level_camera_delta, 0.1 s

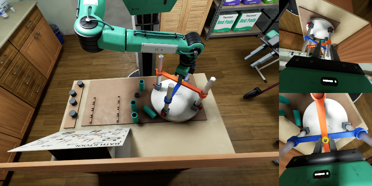R 182 551 433, 0 100 0, 55 0 83, 23. L 469 452 442, -62 77 -13, 21 0 -98, 32. Base. Camera 766, -5 84 54, 100 5 0

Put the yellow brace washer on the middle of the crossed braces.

R500504500500500500496 L500500500 B500500500
